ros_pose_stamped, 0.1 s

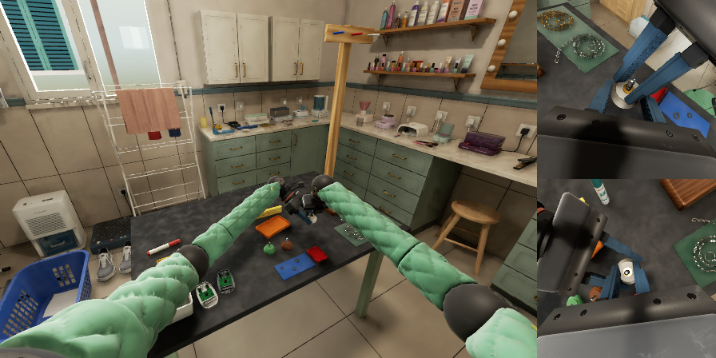R 970 263 135, 39 27 -88, 57 -82 0, 23. L 968 262 107, -2 -82 -57, -100 2 0, 48. Camera 149 47 723, 79 41 -46, 46 -89 0
right_pose: {position: {x: 0.9695, y: 0.2629, z: 0.1355}, orientation: {x: -0.924, y: -0.292, z: -0.235, w: 0.073}}
right_gripper: {position: 0.0226}
left_pose: {position: {x: 0.9683, y: 0.2616, z: 0.1070}, orientation: {x: 0.620, y: -0.633, z: 0.325, w: 0.330}}
left_gripper: {position: 0.0482}

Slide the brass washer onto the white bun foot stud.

right_pose: {position: {x: 0.9705, y: 0.2626, z: 0.1345}, orientation: {x: -0.924, y: -0.292, z: -0.234, w: 0.073}}
right_gripper: {position: 0.0303}
left_pose: {position: {x: 0.9684, y: 0.2620, z: 0.1078}, orientation: {x: 0.620, y: -0.633, z: 0.326, w: 0.331}}
left_gripper: {position: 0.0387}
